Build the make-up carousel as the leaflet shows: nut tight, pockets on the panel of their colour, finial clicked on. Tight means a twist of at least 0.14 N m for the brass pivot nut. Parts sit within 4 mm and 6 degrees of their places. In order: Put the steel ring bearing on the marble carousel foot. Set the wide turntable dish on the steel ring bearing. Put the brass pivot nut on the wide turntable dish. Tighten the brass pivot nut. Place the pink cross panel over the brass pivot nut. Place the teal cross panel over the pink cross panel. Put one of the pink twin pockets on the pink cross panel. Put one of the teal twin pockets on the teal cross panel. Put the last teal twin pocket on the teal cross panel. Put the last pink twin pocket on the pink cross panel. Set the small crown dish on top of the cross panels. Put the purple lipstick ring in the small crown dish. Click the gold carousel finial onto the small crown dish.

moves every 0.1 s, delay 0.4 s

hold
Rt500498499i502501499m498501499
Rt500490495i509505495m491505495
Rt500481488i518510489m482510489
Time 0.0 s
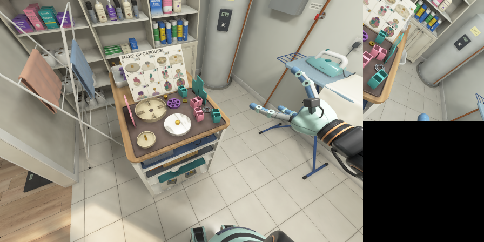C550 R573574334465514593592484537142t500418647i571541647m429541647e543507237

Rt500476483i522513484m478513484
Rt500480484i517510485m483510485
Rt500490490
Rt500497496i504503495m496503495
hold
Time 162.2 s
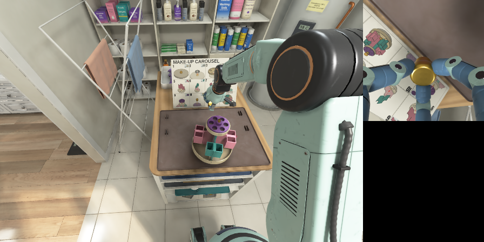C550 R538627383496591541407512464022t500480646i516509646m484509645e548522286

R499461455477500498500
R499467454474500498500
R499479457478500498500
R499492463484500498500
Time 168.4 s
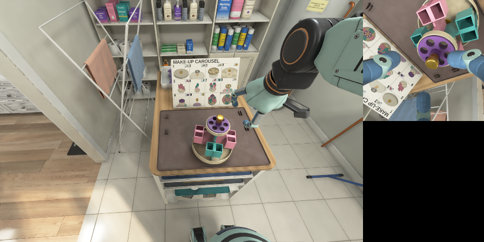C550 R551583327500593537408514464059t500463647i533519646m467519647e552507219

hold
hold
hold
hold
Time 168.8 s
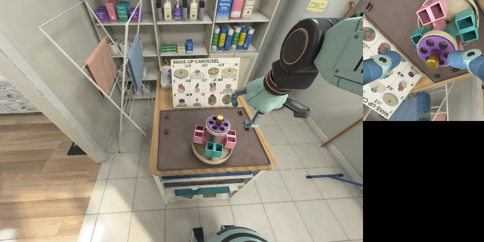C550 R551583327500593537408514464059t500463647i533519646m467519647e552507219

done
